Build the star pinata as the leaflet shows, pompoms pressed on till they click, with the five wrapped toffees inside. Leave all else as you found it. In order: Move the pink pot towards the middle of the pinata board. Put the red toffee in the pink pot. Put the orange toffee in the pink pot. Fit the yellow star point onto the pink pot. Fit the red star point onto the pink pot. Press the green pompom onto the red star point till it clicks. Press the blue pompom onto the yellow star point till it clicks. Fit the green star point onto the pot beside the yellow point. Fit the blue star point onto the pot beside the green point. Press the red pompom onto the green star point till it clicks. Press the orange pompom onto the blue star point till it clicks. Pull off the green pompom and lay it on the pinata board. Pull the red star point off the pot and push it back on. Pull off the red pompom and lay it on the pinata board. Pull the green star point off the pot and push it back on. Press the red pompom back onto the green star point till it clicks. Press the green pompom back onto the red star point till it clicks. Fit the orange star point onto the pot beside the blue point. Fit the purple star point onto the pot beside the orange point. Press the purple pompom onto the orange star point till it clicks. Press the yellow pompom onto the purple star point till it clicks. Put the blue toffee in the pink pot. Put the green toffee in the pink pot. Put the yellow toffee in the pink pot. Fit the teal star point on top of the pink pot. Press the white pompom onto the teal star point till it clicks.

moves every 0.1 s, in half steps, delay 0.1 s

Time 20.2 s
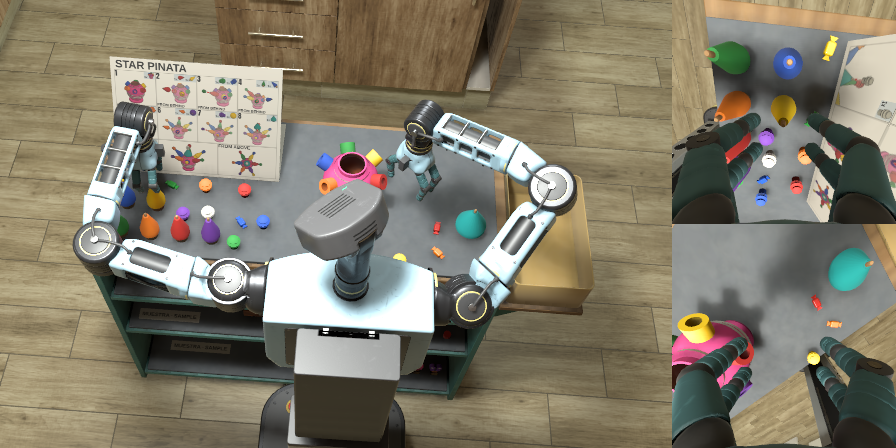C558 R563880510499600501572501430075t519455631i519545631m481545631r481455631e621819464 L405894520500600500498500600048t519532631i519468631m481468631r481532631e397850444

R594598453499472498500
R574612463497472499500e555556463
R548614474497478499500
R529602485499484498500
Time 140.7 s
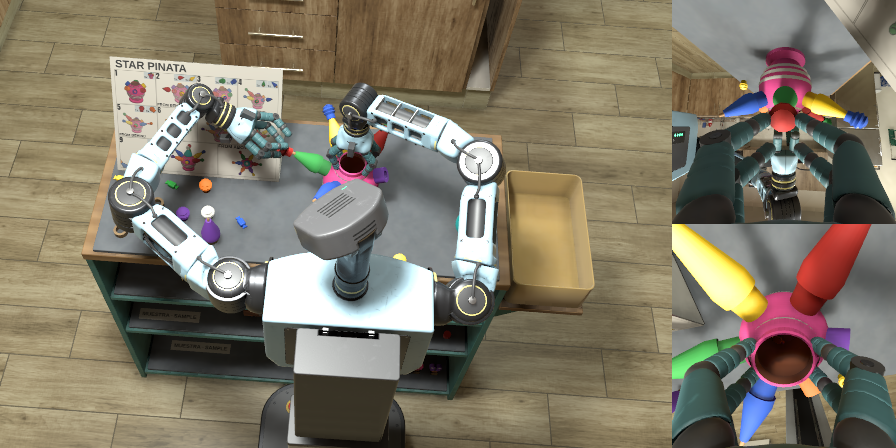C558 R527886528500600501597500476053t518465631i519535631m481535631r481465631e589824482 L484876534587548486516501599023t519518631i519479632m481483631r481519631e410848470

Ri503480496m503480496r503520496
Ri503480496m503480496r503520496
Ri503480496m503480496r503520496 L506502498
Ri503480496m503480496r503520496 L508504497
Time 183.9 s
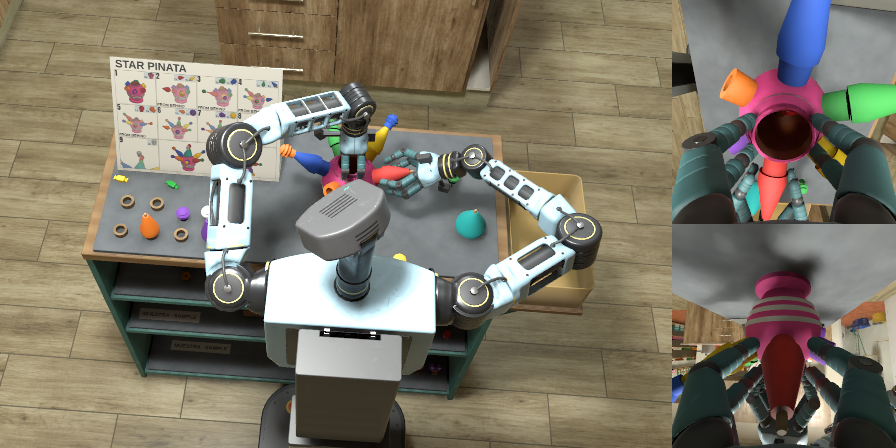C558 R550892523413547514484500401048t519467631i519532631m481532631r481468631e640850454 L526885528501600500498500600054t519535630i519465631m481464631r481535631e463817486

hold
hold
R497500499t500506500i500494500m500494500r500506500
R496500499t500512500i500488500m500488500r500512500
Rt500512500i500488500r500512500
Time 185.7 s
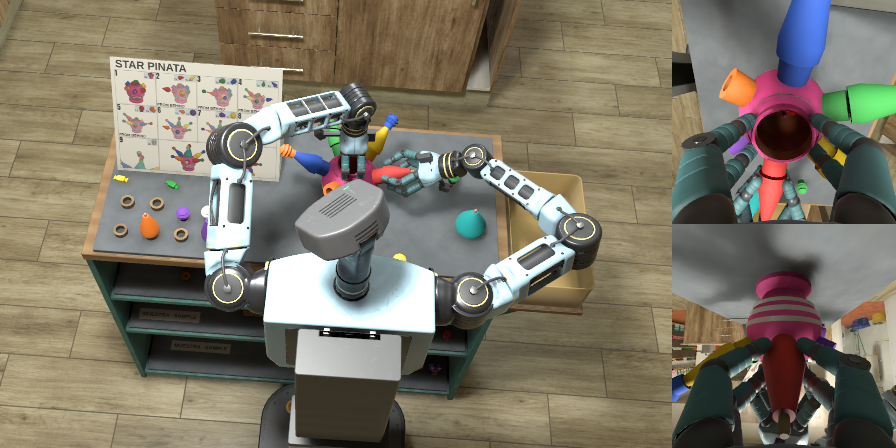C558 R550891524413547514484500401025t519480630i519520630m481522630r481479630e641850454 L526885528500600500498500600054t519534630i519465631m481464631r481535631e463817486

R520488497
R522486496
R528484494
R530482495
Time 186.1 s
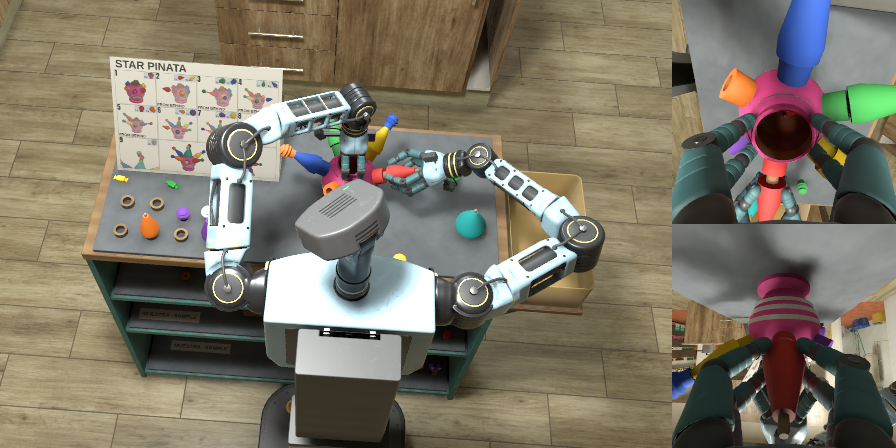C558 R553890523413547514484500401024t519480630i519520630m481521630r481479630e642850452 L526885528500600500498500600054t519534630i519465631m481464631r481535631e463817486

R534482494
R534480494
R534480494
R530482495
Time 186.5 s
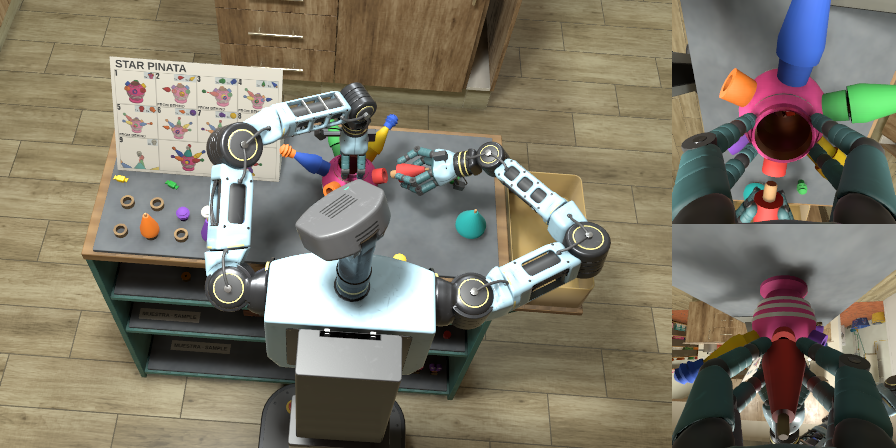C558 R559887522413547514484500401024t519480630i519520630m481521630r481479630e643850448 L526885528500600500498500600054t519535630i519465631m481464631r481535631e463817486

R520488497
hold
hold
hold
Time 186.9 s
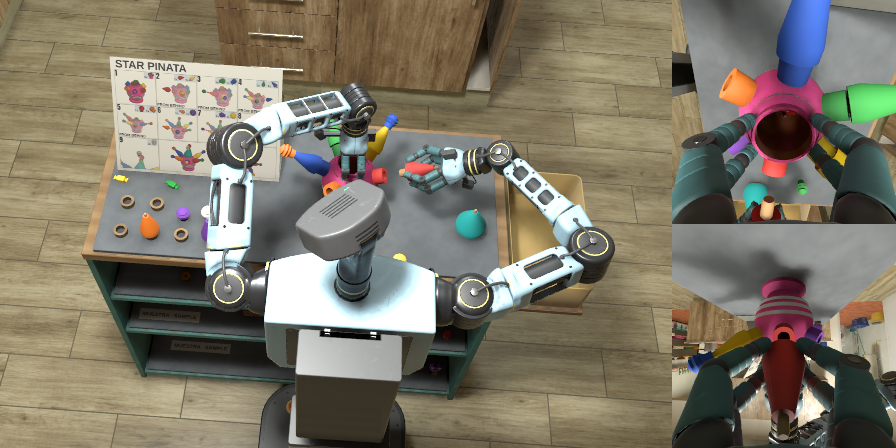C558 R563885521413547514484500401024t519480630i519520630m481521630r481479630e645850446 L526885528500600500498500600054t519535630i519465631m481464631r481535631e463817486

R490504502
R482508502
R470514505501500502500e490498521
R462516505e488498526
R462516507e489496523
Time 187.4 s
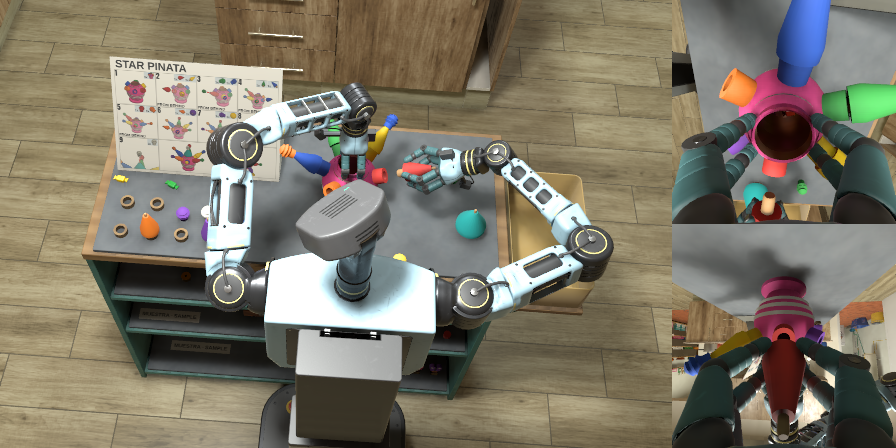C558 R561886522413547514484500401024t519480630i519520630m481521630r481479630e644850447 L526885528500600500498500600054t519535630i519465631m481464631r481535631e463817486

R465516504
R474512503
R480510503
R485506501
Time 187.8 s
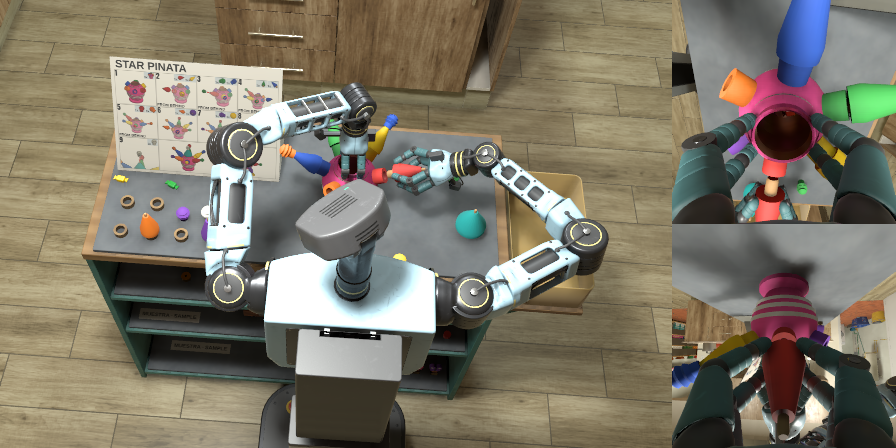C558 R555888523412546514484500401024t519480630i519520630m481521630r481479630e642849451 L526885528500600500498500600054t519535630i519465631m481464631r481535631e463817486

R486506503
R485506501
R485506501
R485506501
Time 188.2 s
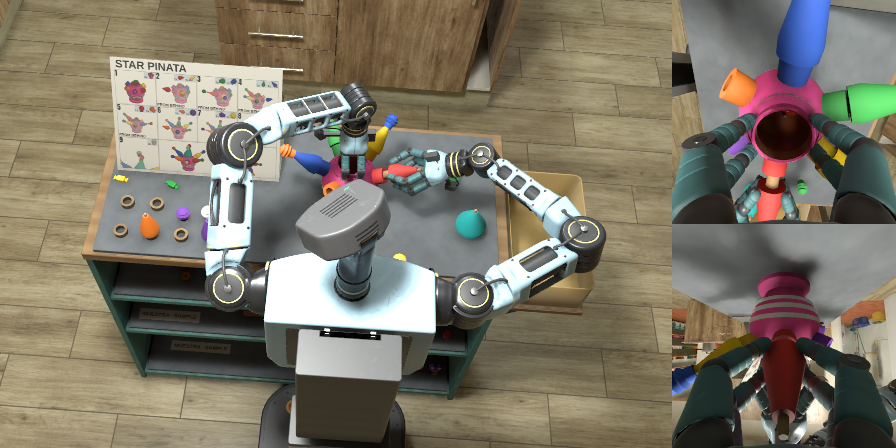C558 R553890523413546514484500401024t519480630i519520630m481521630r481479630e642850452 L526885528500600500497500600054t519535630i519465631m481464631r481535631e463817486

R484506502
hold
hold
hold
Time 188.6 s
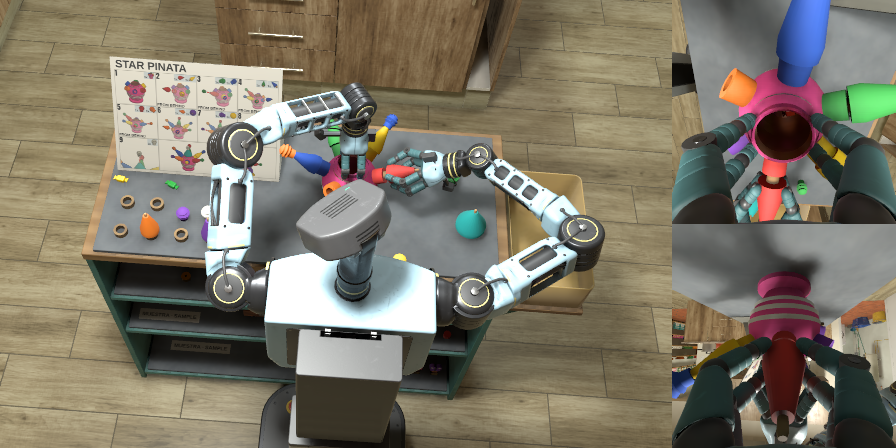C558 R552890523413546514484500401024t519480630i519520630m481521630r481479630e641850453 L526885528500600500497500600054t519535630i519465631m481464631r481535631e463817486

R487504500
R484506502
R479508501t499510497i501484494m501481493r501519493
R477508502
R477508502
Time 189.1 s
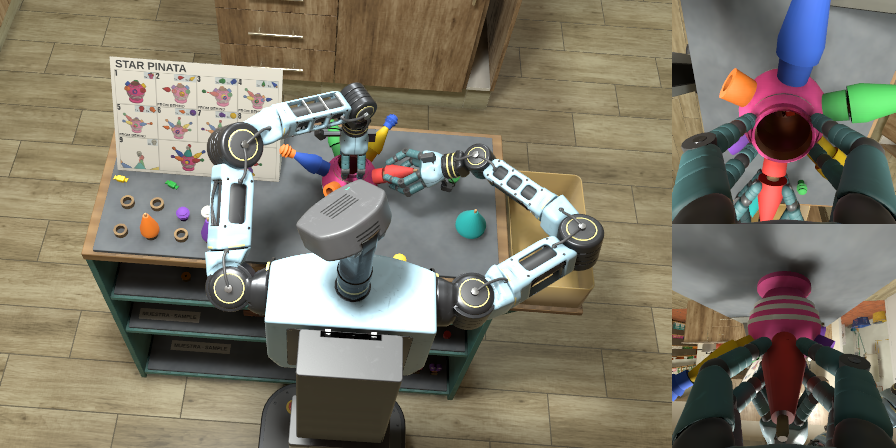C558 R551891524413546514484500401024t519480630i519520630m481521630r481479630e641850454 L526885528500600500497500600054t519535630i519465631m481464631r481535631e463817486

R478508504
R482506502
hold
R489502500
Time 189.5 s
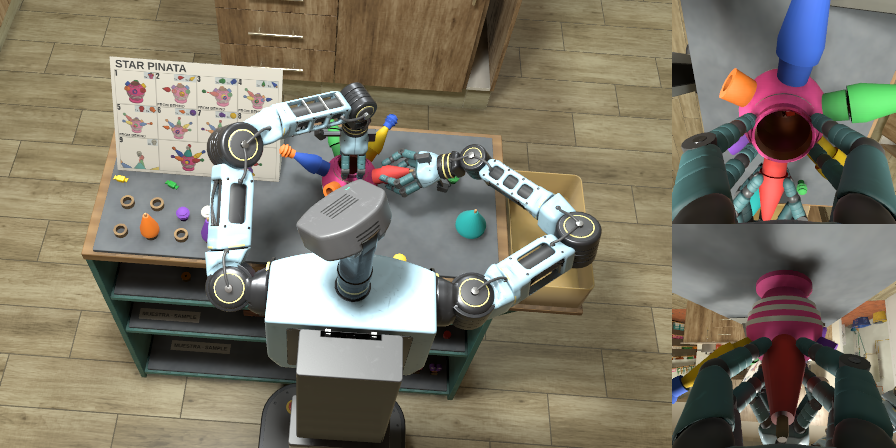C558 R549892524413546514484500401024t519480630i519520630m481521630r481479630e640850455 L526885528500600500497500600054t519535630i519465631m481464631r481535631e463817486

R494500500
hold
R496500499
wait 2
R494500500500498500500t499507498i501488496m501486495r501515495
Rt500502500i500496499m500495499r500505499
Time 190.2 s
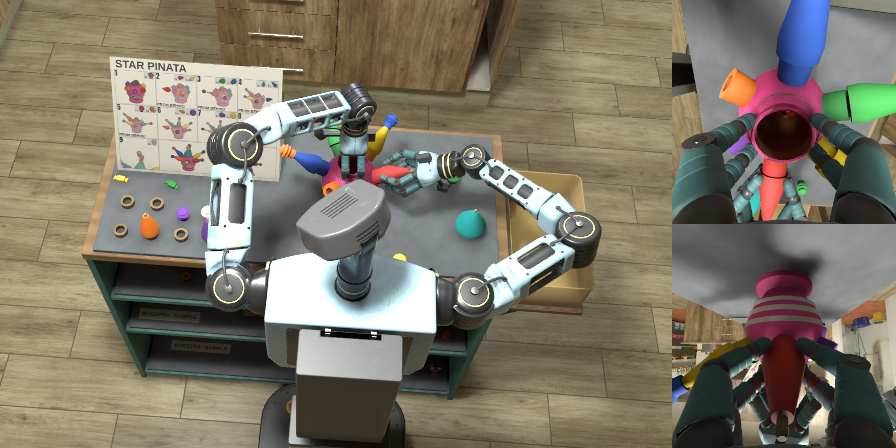C558 R549892524413546514484500401024t519480630i519520630m481521630r481479630e640850455 L526885528500600500497500600054t519535630i519465631m481464631r481535631e463817486

Rt500499500i500501500m500501500r500499500
Rt500497500i500503500m500503500r500497500
R501496497t500495500i500505500m500505500r500495500
R514490497t499491500i500509500m500509500r500491500
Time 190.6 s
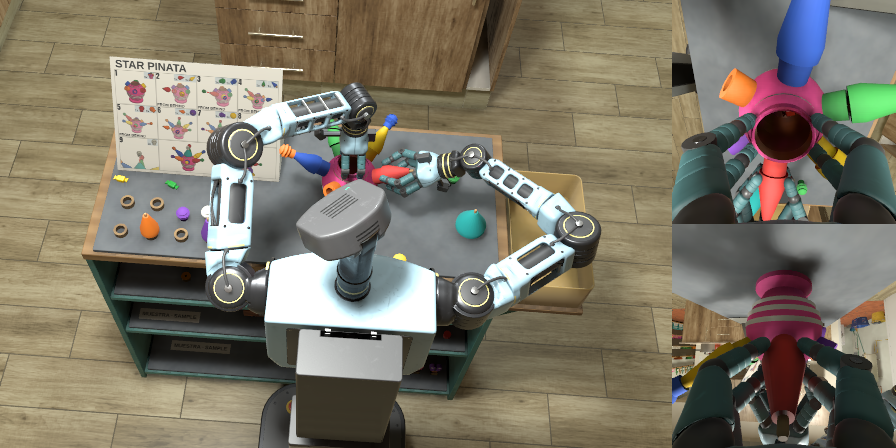C558 R549892524412546514485500401028t519478630i519522630m481523630r481477631e640850455 L526885528500600500497500600054t519535630i519465631m481464631r481535631e463817486

R538478493t499490500i500510500r500492500
R560466491t499493501i500506501m500505501r500495501
R583454487t500498501
R599446485
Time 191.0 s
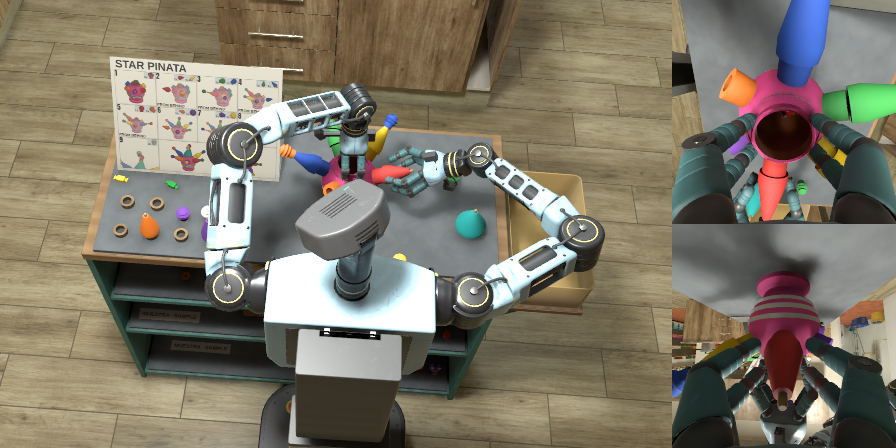C558 R554889523412546514485500401047t518468630i519531630m481531631r481469631e642850452 L526885528500600500497500600054t519535630i519465631m481464631r481535631e463817486

R609442488506502504500
R611440494509504507500r500501500
R601444502512506509500
R587448507513504508500
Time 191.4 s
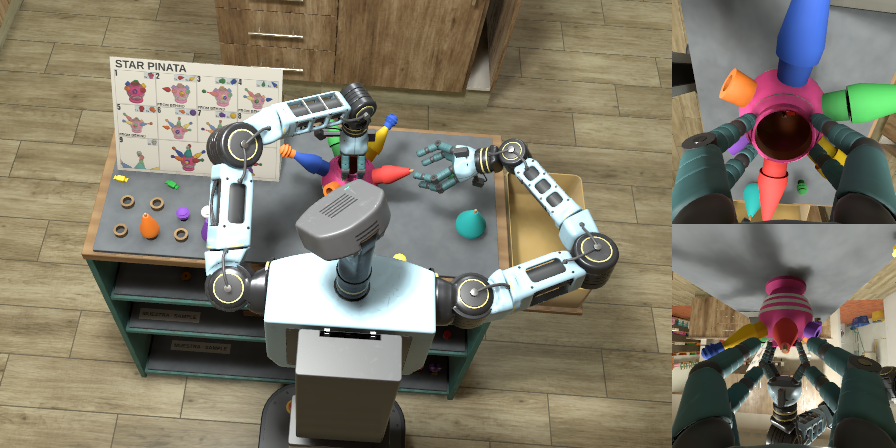C558 R571880521412544516483503401047t519468631i519532631m481532631r481468632e646850441 L526885528500600500497500600054t519535630i519465631m481464631r481535631e463817486

R564458511511502507500
R541470513508502505500 L497512497
R510486516506502504500 L499504496
R486500516 L499494496
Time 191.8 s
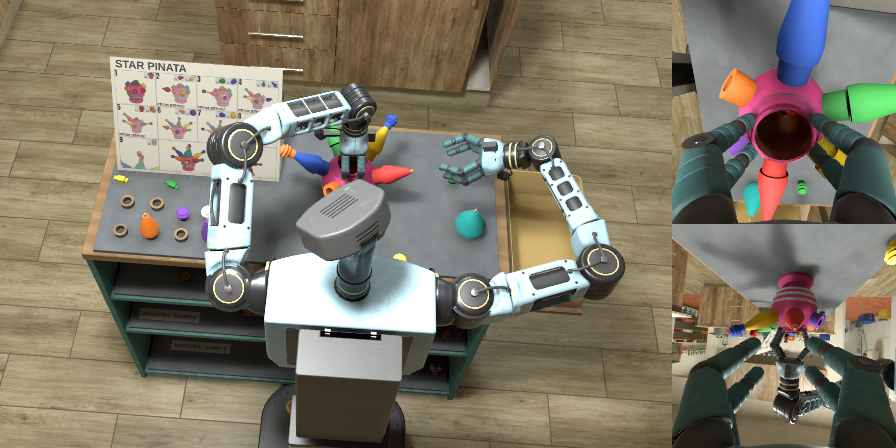C558 R583872523411540521481508402047t519468631i519531631m481532631r481469632e648850436 L526885528500600500497500600054t519535630i519465631m481464631r481535631e463817486

R472508512 L499490496
R472510506 L497486497500502500500
R479506501 L499486496500512500500
L499486496500528500500
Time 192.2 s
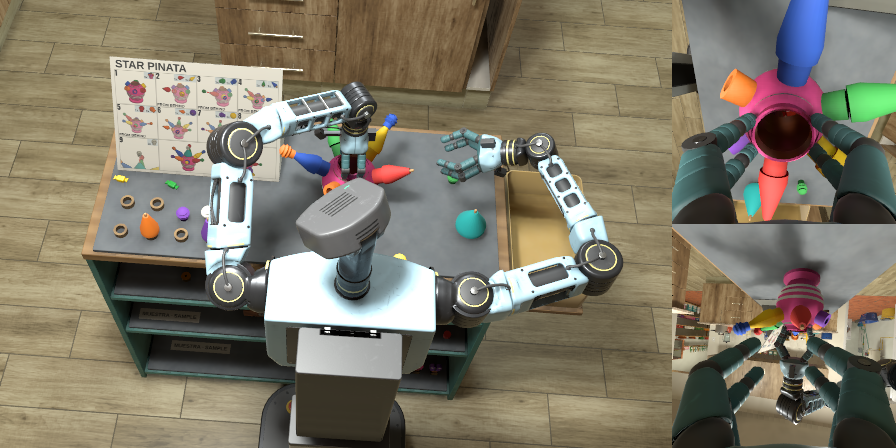C558 R581873525410538522481509402047t519468631i519531631m481532631r481469632e647850438 L526885528500600500498500600054t519535630i519464631m481464631r481535631e463817485

L499490496500552500500e503504501
Re497494503 L497494499502572499500
L497496499502588499500
R499498496 L497496497502596499500
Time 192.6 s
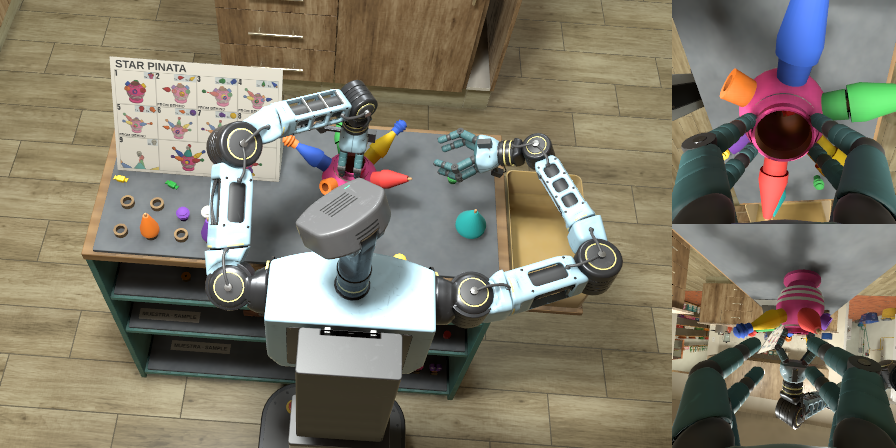C558 R580873525410538522480509402047t519468631i519531631m481532631r481469632e647850439 L526884528500600500521500598054t519535630i519464631m481464631r481535631e463817486

L497496497500600500500
L499496496500600500500
L499494496500600500500
L497496497500600500500
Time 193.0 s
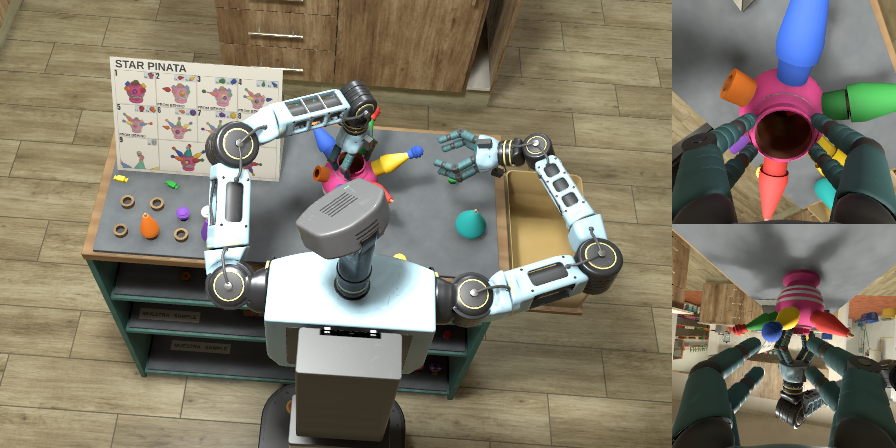C558 R580873525410538522480509402047t519468631i519531631m481532631r481469632e647849438 L526884528500600500565500576054t519535630i519464631m481464631r481535631e461820487

L497494497500602500500
L497496497499602498500e498514507
L499496496499598498500
L499496496499592498500
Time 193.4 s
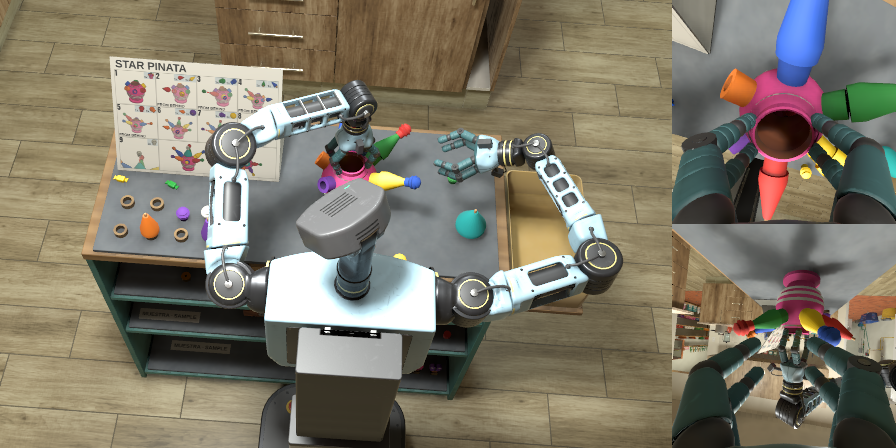C558 R580873525410538522480509402047t519468631i519531631m481532631r481469632e647849438 L526884528499600500598501521054t519535630i519464631m481464631r481535631e460823489

L499494496502576499500
L497496499502558499500
L497500497502534499500
L497508497500516500500
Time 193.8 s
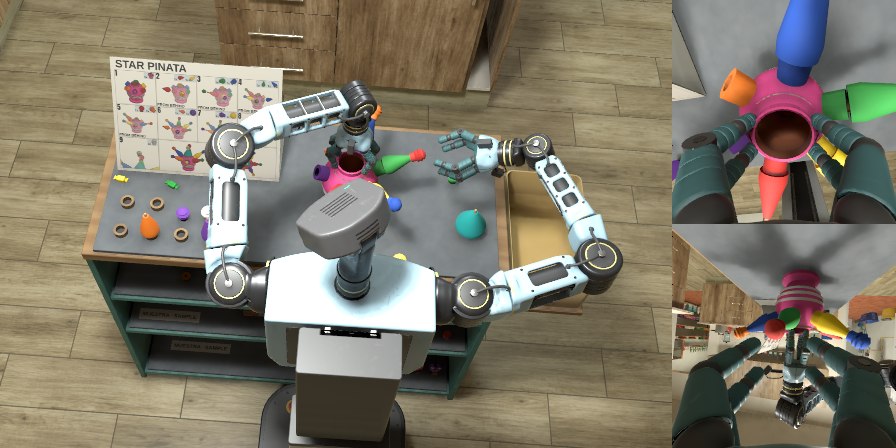C558 R580873525410538522480509402047t519468631i519531631m481532631r481469632e647849438 L526884528500600500597500475054t519535630i519464631m481464631r481535631e459825489

L497510497
L499510496
L499512496
L497514497
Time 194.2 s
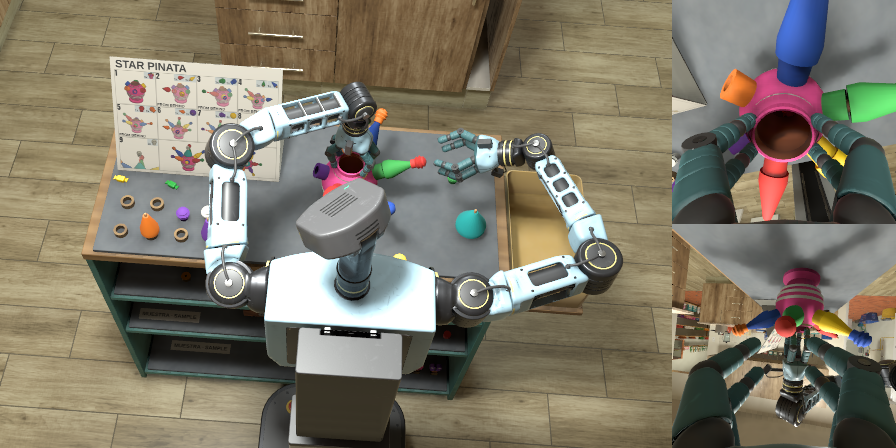C558 R580873525410538522480509402047t519468631i519531631m481532631r481469632e647849438 L526885528500600500595500468054t519534630i519464631m481464631r481535631e459826490

L497514497
hold
hold
L497510497t500494500i500510499m500511499r500490499
L497506497t500501500i500501500m500501500r500501500
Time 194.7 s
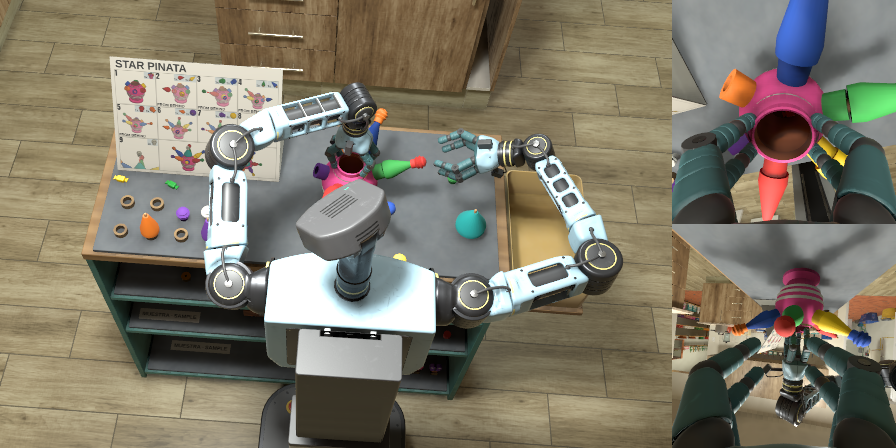C558 R580873525410538522480509402047t519468631i519531631m481532631r481469632e647849439 L526885528500600500595500468054t519535630i519464631m481464631r481535631e459826490

Lt500502500i500498500m500498500r500502500
L497504497t500504500i500496500m500496500r500504500
L499492496t500509500i500491500m500491500r500509500
L499478496t499510500i500490500m500491500r500510500
L499460496500494500500t499506500i500494500m500495500r500507500
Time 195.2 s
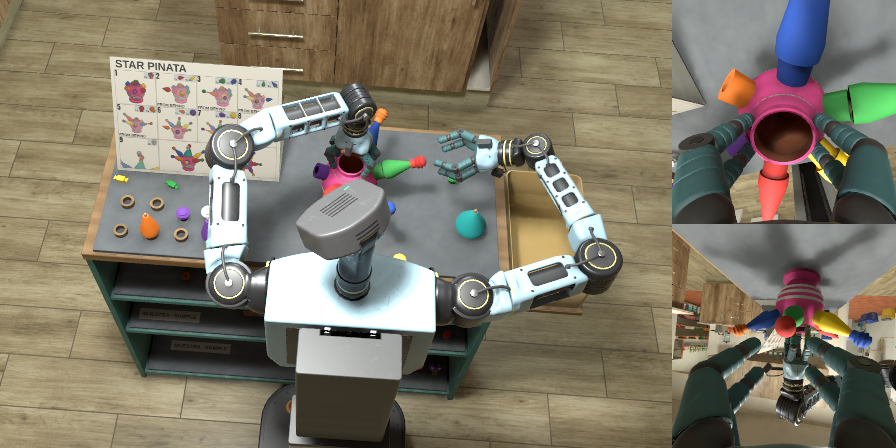C558 R580874525410538522480509402047t519468631i519531631m481532631r481469632e647850439 L526886528500600500595500468063t519539630i519460631m481459631r481539631e459826490

L501452497498486501500t499502501i500498500r500503500
L504456499494474500500
L506468500490464502500i500501500
L506478500488456502500
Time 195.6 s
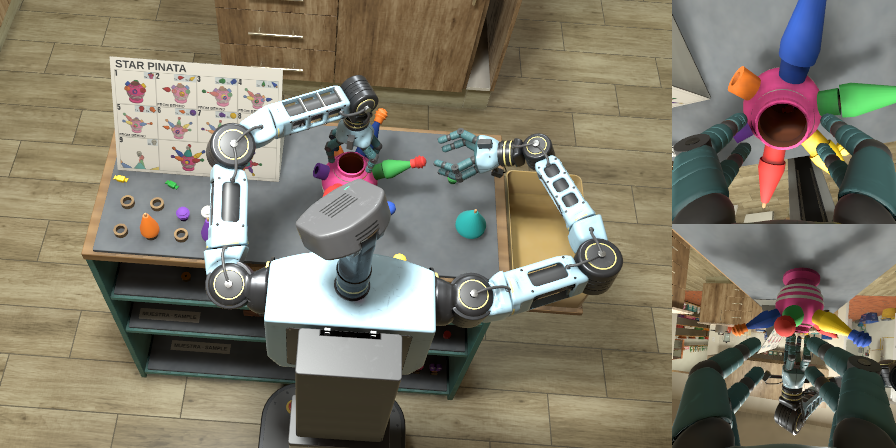C558 R580873525410538522480509402047t519468631i519531631m481532631r481469632e647849439 L526879528499600499597500474075t518546631i519454631m481454631r481545631e461824489

L508484499488454502500
L510488498489452500500
L510488498489452500500
L510490498489452498500
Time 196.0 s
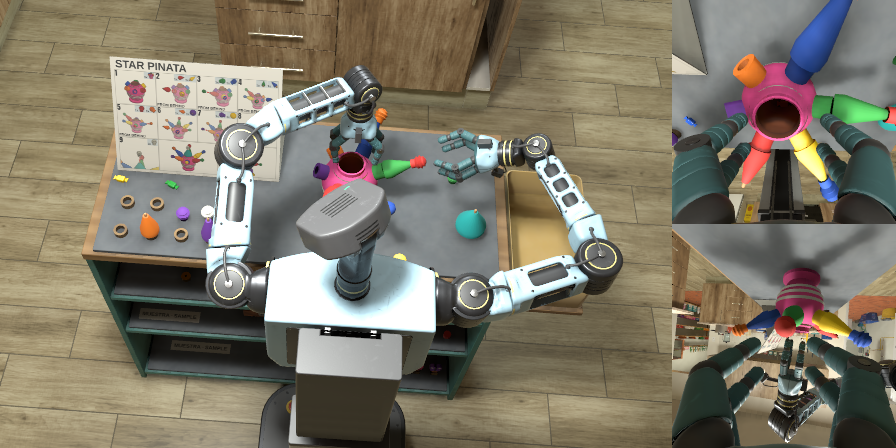C558 R580873525410538522480509402047t519468631i519531631m481532631r481469632e647849439 L528876528500600492600500499075t518545631i519455631m481454631r481545631e465824489

L512490498489452498500
L513492500488452496500e517500500
L513492500488452496500
L512492498490452495500
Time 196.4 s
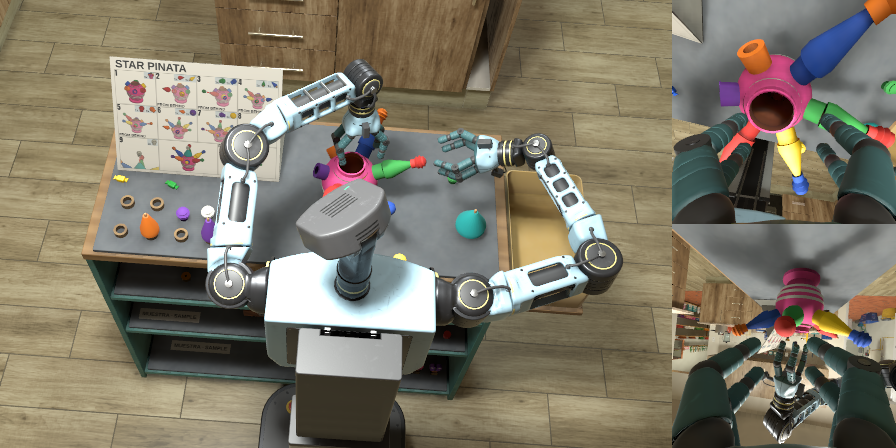C558 R580873525410538522480509402047t519468631i519531631m481532631r481469632e647849439 L531875528504599486596500527075t518545631i519455631m481454631r481545631e467824489

L512492498490452495500
L512492498491452493500
L513494500491452493500
L512494498490452491500
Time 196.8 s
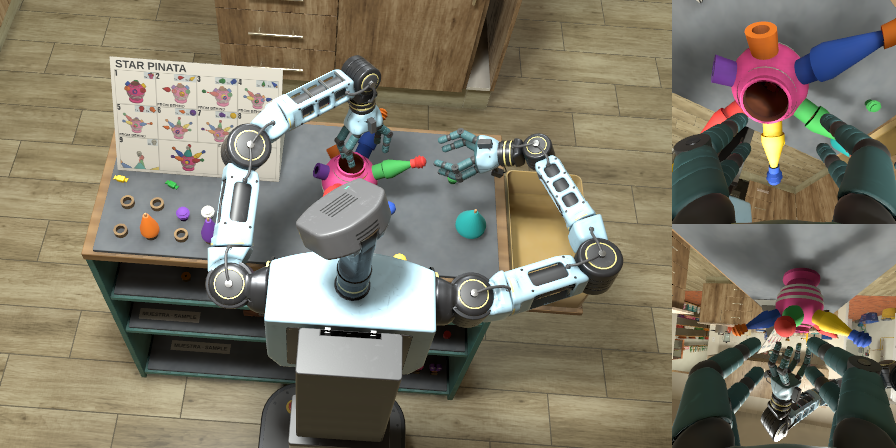C558 R580873525410538522480509402047t519468631i519531631m481532631r481469632e647849439 L533873528511598482585500552074t518545631i519455631m481454631r481545631e468824489

L512494498490454491500
L512494498490454491500
L512496498492452490500
L512496498494452489500
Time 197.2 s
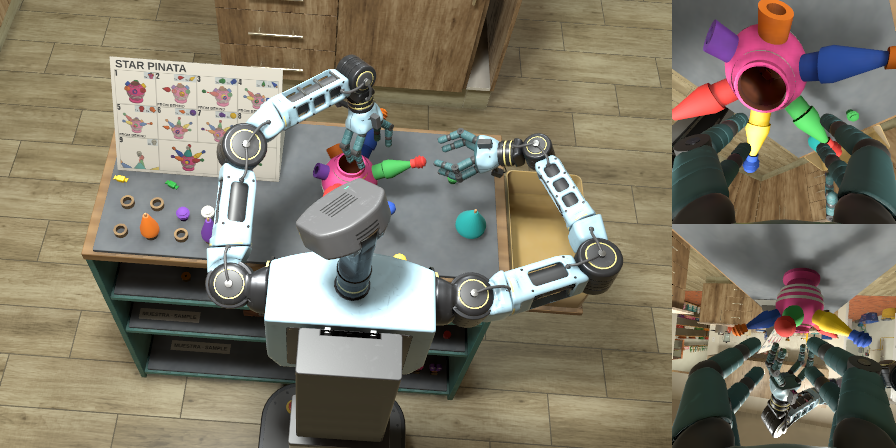C558 R580873525410538522480509402047t519468631i519531631m481532631r481469632e647849439 L536872528521596481568500573074t518545631i519455631m481454631r481545631e465824489

R495498498 L513496495494452489500
R489502500 L512496498494452489500
R479506501 L514498497494452489500
R468514505 L514498497496452489500
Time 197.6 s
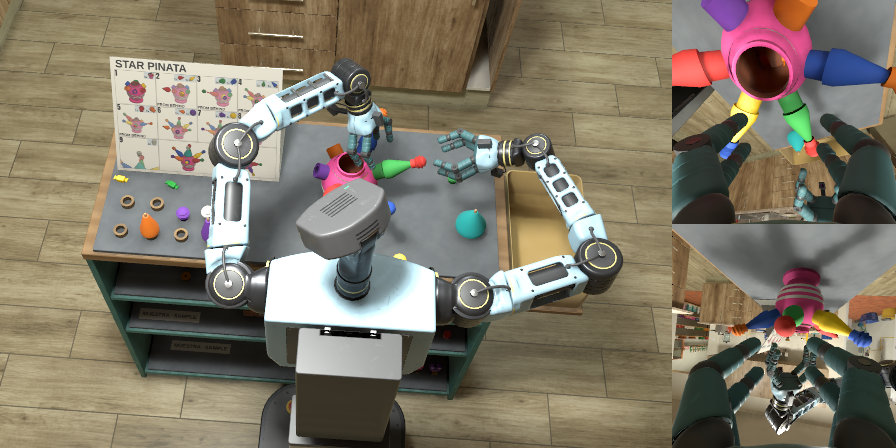C558 R580873525410538522480509402047t519468631i519531631m481532631r481469632e647849439 L539872528531594484545500589074t518545631i519455631m481454631r481545631e461823489

R456520508 L513500495498454488500
R453522506 L511502496497454486500e474482488
R455520506 L511504496497454486500e479482489
R463516505 L514508497498458488500
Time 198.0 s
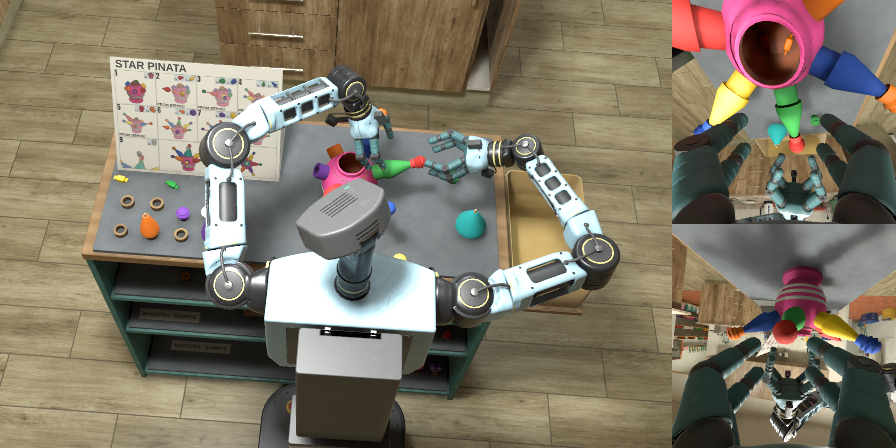C558 R574876527410538521481509402047t519468631i519531631m481532631r481469632e646849442 L542872528540591492519500598074t518545631i519455631m481454631r481545631e457821487

R470512505 L516514496501464491500
R478508504 L516520496
R485504501 L514522497501488497500
R491502499 L508516497
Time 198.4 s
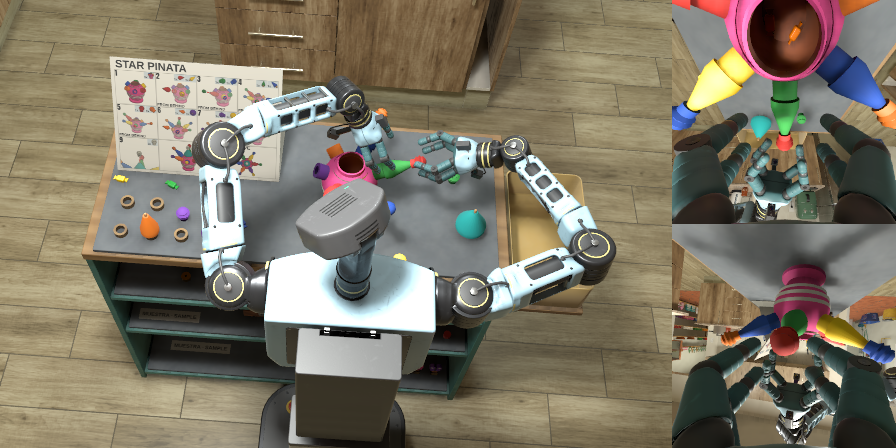C558 R569879528410538522481509402047t519468631i519531631m481532631r481469632e645850445 L544874528546589501499500600074t518545631i519455631m481454631r481545631e455818486

hold
L499502498
hold
hold
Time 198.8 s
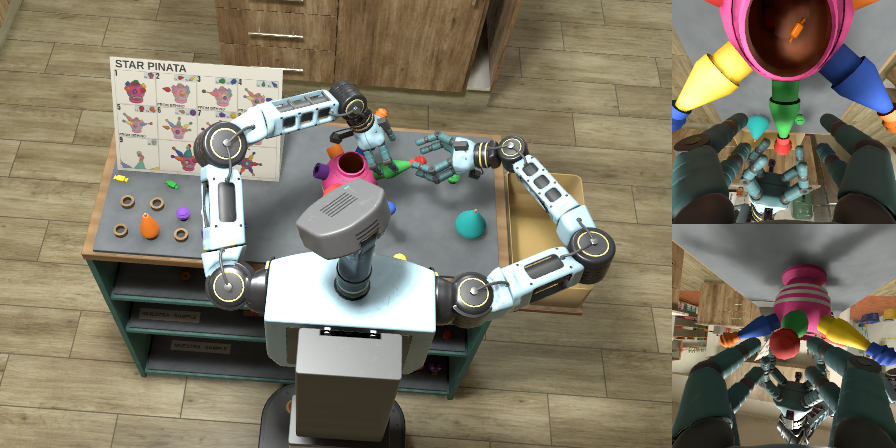C558 R568879528410538522480509402047t519468631i519531631m481532631r481469632e645850445 L546876528546589502496500600074t518545631i519455631m481454631r481545631e456819486

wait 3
R499498496
hold
hold
R497498497
hold
hold
Rt500512500i500488500m500488500r500512500 L501506497t500489500i500511500m500512500r500489500
R495498498t500504499i500494499m500494499r500506499 L506514498t500497500i500506500m500506500r500494500
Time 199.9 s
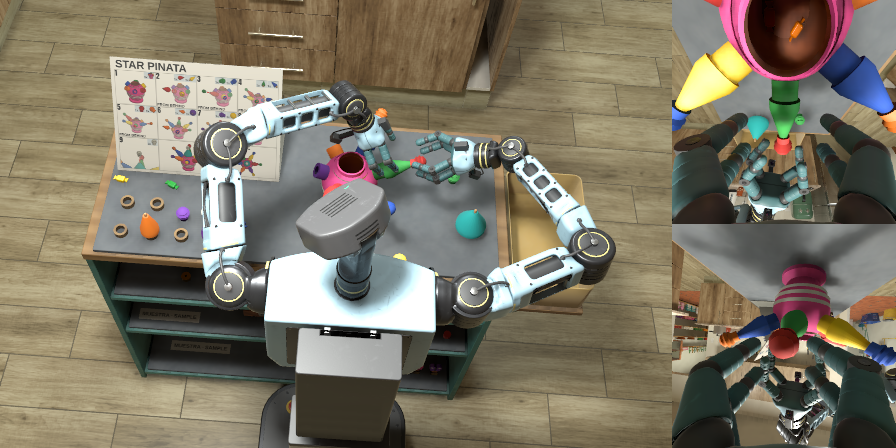C558 R568879528410538522480509402047t519468631i519531631m481532631r481469632e645850445 L546876528546589502496500600074t518545631i519455631m481454631r481545631e456819486

Rt500504500i500496500m500496500 L510522498499500498500t500497500r500496500
Rt500505500i500495500m500494500r500505500 L513528500t500495500i500505500m500505500r500495500
R497500499t500505500m500495500r500505500 L515532499t500496500i500505500r500495500
Rt500505500m500495500 L515532499t500496500
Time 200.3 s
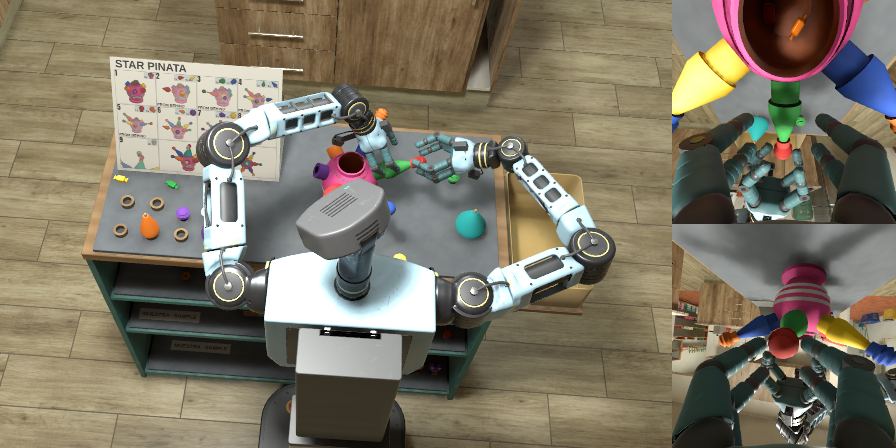C558 R567879528410538522480509402033t519475631i519525631m481525631r481476631e645850445 L548880528547588502496500600062t518540631i519461631m481461631r481539631e457820487

Rt500503498i500494498m500494498r500505498 L514532497t500497500i500505500m500505500r500495500
Rt500508497i500487496m500488496r500511496 L514530497t500491498i500513498m500513498r500487498
Rt500510496i500483494m500486494r500514494 L512526498t500497500i500504500m500505500r500495500
Ri500485495m500490496r500511496 L510522498t500501500i500497500m500498500r500502500
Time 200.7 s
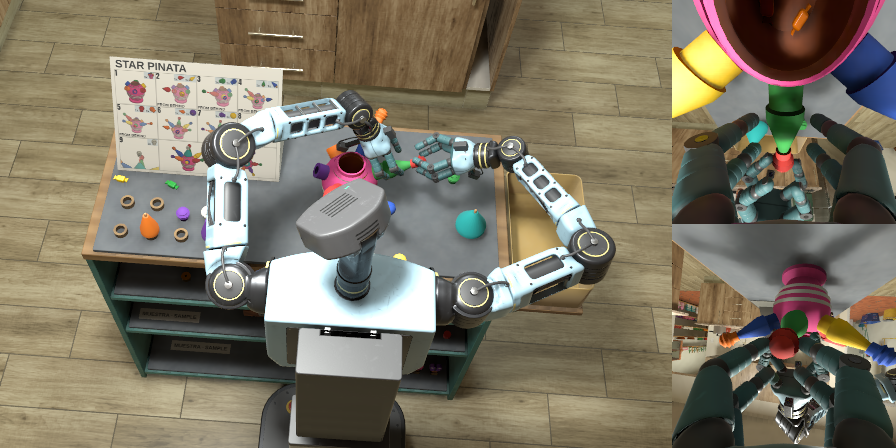C558 R567879528410538522480509402026t519479630i519522631m481517630r481483630e645850445 L550885528547588502496500600049t518533631i519468631m481468631r481532631e459823488

R497496497499500498500t500510498i500485495m500493498 L506516500
R495494498501500496500t500509498i500486495m500498500r500501500 L504510499
R491490499498498490500t500508498i500487496m500501501r500499501 Li500498500
R489488500500496487500t500507499i500489497m500503502r500497502 L499500496499502498500
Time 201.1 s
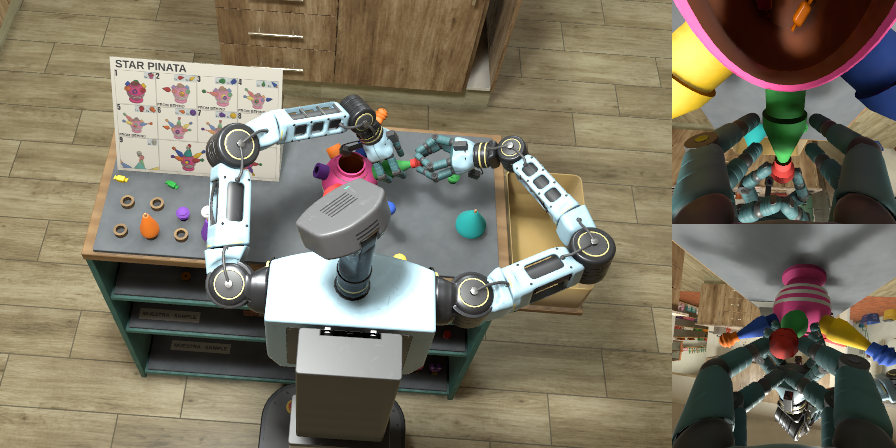C558 R567879528411539522480509402025t519480630i519521631m481507626r481492626e645850445 L552888528547588502496500600051t518534631i519467631m481467631r481533631e461824489

R489488500499496485500t500505499i500491498m500505502r500496502
R490490502t500504499i500493498m500505502r500495502
R494494500t500503499i500494498m500506502r500494502
Rt500502500i500496499m500506502r500494502
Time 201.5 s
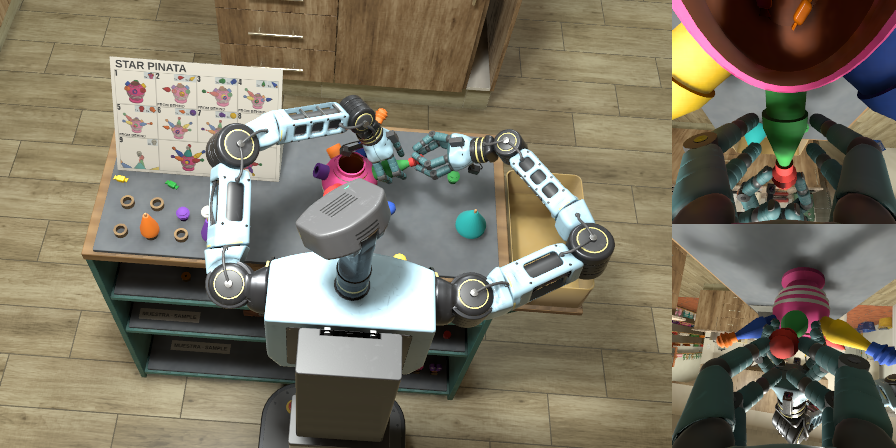C558 R566878528413545520483510402025t519479631i519521631m481510628r481490628e644848447 L552889528547588501497501600052t518534631i519466631m481467631r481534631e461825489

R497498497499500498500
Rt500503499i500495498m500502500 L497500499
Rr500499500
hold
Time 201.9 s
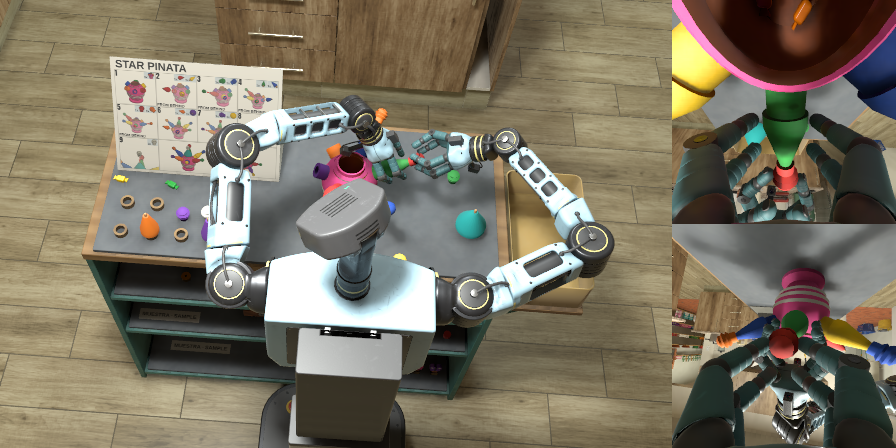C558 R566878528414546520483510402026t519479631i519521631m481516630r481484630e644847447 L552889528548588501497501600052t518534631i519466631m481467631r481534631e461825489

Rt500508498i500488497m500493498r500507498 Lt500488500i500512500m500512500r500488500
Rt500514495i500479492m500484493r500516493 L499500496
Rt500518493i500472488m500479490r500522490 Lt500488500i500512500m500512500r500488500
Rr500517492 L499500496t500501499i500499500m500512500r500488500
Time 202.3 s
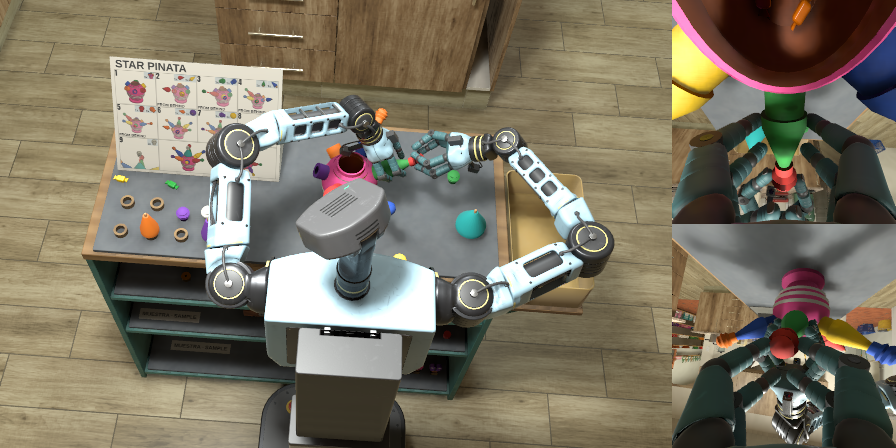C558 R566878528414547520483510402024t519480630i519521631m481507627r481492627e644847447 L552889529548588501497500600041t518528632i519471631m481475631r481525631e461825489

Rt500518494i500471487m500488494 Lt500494498i500507498m500504499r500496499
Lt500487496i500518495m500512495r500488495
Lt500479493i500528490m500520490r500479490
Lt500478493i500529489m500522490r500477490
Lt500480494r500479491
Lt500486497i500521494m500513495r500487495
